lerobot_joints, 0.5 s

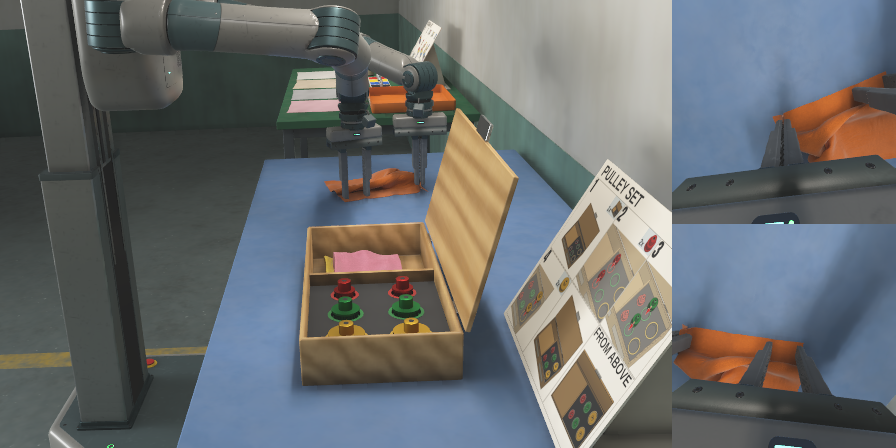R joints 87 7 -116 94 -96 63 -17, 542 38 818, 0 1 -100, -96 -28 0, 44. L joints 76 16 -94 68 80 -78 -36, 706 86 831, 0 0 -100, -100 -2 0, 2. Torso joints 756. Base. Camera 518 -1786 1379, -1 94 -33, 100 0 -4
{"right_j1.pos": 86.7, "right_j2.pos": 7.2, "right_j3.pos": -116.3, "right_j4.pos": 93.8, "right_j5.pos": -95.9, "right_j6.pos": 63.2, "right_j7.pos": -17.3, "right_grip.pos": 34, "left_j1.pos": 76.0, "left_j2.pos": 16.2, "left_j3.pos": -93.5, "left_j4.pos": 67.8, "left_j5.pos": 80.0, "left_j6.pos": -78.1, "left_j7.pos": -35.6, "left_grip.pos": 2, "t1.pos": 755.7, "forward.pos": 0.0, "left.pos": 0.0, "turn_left.pos": 0.0}

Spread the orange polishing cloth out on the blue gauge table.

{"right_j1.pos": 86.1, "right_j2.pos": 7.0, "right_j3.pos": -116.6, "right_j4.pos": 93.2, "right_j5.pos": -96.4, "right_j6.pos": 62.9, "right_j7.pos": -17.4, "right_grip.pos": 34, "left_j1.pos": 76.0, "left_j2.pos": 16.2, "left_j3.pos": -93.5, "left_j4.pos": 67.8, "left_j5.pos": 80.0, "left_j6.pos": -78.1, "left_j7.pos": -35.6, "left_grip.pos": 0, "t1.pos": 755.7, "forward.pos": 0.0, "left.pos": 0.0, "turn_left.pos": 0.0}
